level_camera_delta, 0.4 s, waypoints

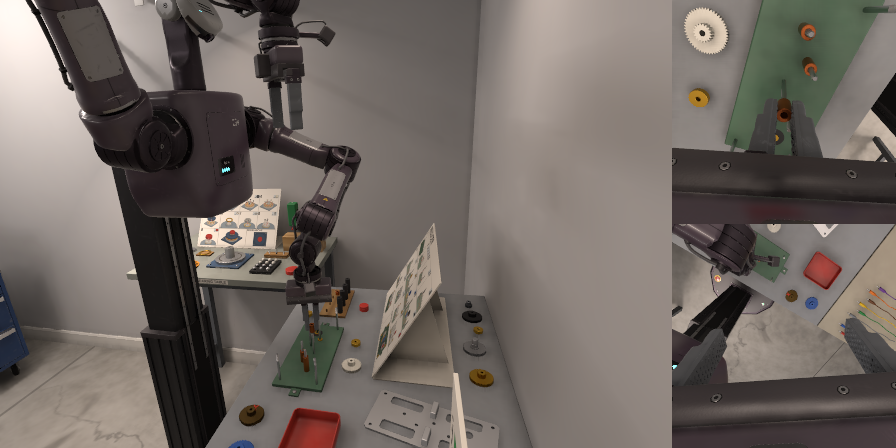R -92 16 695, 0 100 1, 40 1 -92, 110. L -90 522 815, 0 100 0, -100 0 -4, 12. Base. Camera 622, -2 30 95, 100 5 0

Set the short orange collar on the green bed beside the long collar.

R500500500500500500500 L500505500500501500488
